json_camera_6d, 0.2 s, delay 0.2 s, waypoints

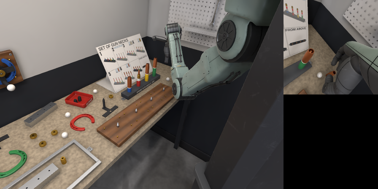R 169 -219 1157, -5 82 57, 29 -53 80, 18, tips 22 30 128, 23 83 130, 8 52 89, -13 48 79. Base. Camera 644, 5 -82 -57
{"arm": {"position": [0.169, -0.219, 1.157], "rotation": [-0.956, -0.201, 0.213, 0.289, -0.531, 0.796], "gripper": 0.018, "thumb": [0.022, 0.030, 0.128], "index": [0.023, 0.083, 0.130], "middle": [0.008, 0.052, 0.089], "ring": [-0.013, 0.048, 0.079]}, "base": [0.000, 0.000, 0.000]}

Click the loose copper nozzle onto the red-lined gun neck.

{"arm": {"position": [0.232, -0.197, 1.216], "rotation": [-0.968, -0.178, 0.178, 0.247, -0.547, 0.800], "gripper": 0.018, "thumb": [0.022, 0.029, 0.129], "index": [0.023, 0.082, 0.129], "middle": [0.008, 0.053, 0.089], "ring": [-0.014, 0.049, 0.079]}, "base": [0.000, 0.000, 0.000]}
